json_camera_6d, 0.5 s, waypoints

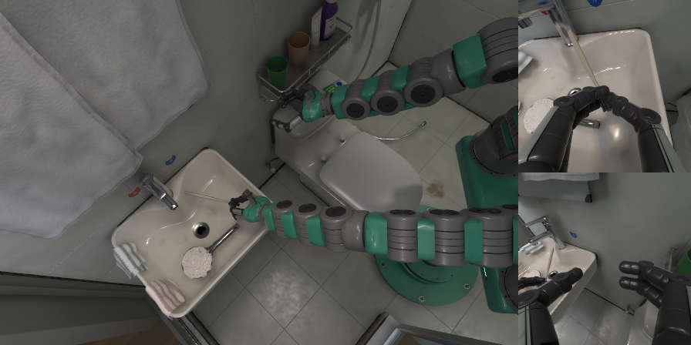R 55 -182 926, -82 1 57, 25 -89 38, 48, tips 0 -39 139, 12 26 131, -12 26 131. L -76 99 1025, -64 -11 76, 63 -65 43, 0, tips 0 8 145, 12 -1 144, -12 -12 147. Camera 1870, -9 -38 -92
{"right": {"position": [0.055, -0.182, 0.926], "rotation": [-0.509, -0.452, -0.733, 0.247, -0.892, 0.378], "gripper": 0.048, "thumb": [0.000, -0.039, 0.139], "index": [0.012, 0.026, 0.131], "middle": [-0.012, 0.026, 0.131]}, "left": {"position": [-0.076, 0.099, 1.025], "rotation": [-0.447, -0.756, -0.478, 0.629, -0.646, 0.433], "gripper": 0.000, "thumb": [0.000, 0.008, 0.145], "index": [0.012, -0.001, 0.144], "middle": [-0.012, -0.012, 0.147]}}

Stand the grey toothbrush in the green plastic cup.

{"right": {"position": [0.002, -0.125, 0.908], "rotation": [-0.564, -0.496, -0.660, 0.114, -0.839, 0.533], "gripper": 0.030, "thumb": [0.000, -0.023, 0.130], "index": [0.012, 0.023, 0.131], "middle": [-0.012, 0.022, 0.131]}, "left": {"position": [-0.061, 0.095, 1.003], "rotation": [-0.226, -0.750, -0.622, 0.711, -0.564, 0.421], "gripper": 0.000, "thumb": [0.000, 0.000, 0.142], "index": [0.012, 0.000, 0.143], "middle": [-0.012, 0.003, 0.140]}}
